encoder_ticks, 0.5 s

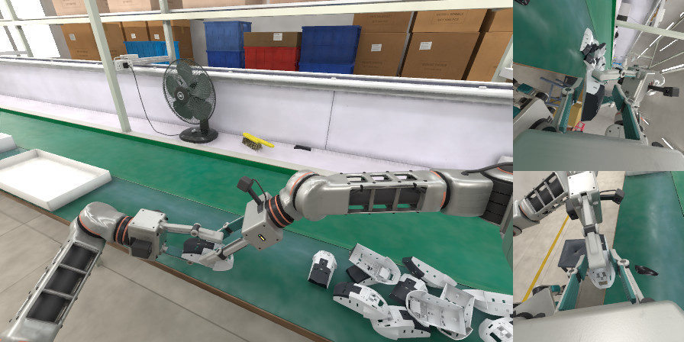R joints 89 52 -90 120 88 -40 16, 563 -69 161, 33 71 -62, 91 -42 0, 49. L joints 54 2 -27 65 -119 114 -21, 562 -70 158, -39 -89 -23, -8 -22 97, 66. Torso joints 222. Camera 167 -32 582, 82 -30 -49, -35 -94 0
3056,2639,1022,3413,3047,1589,2233,49,2658,2073,1742,2788,689,3350,1807,66,222

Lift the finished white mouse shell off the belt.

3056,2639,1022,3413,3047,1589,2233,41,2655,2073,1744,2793,688,3345,1812,26,222
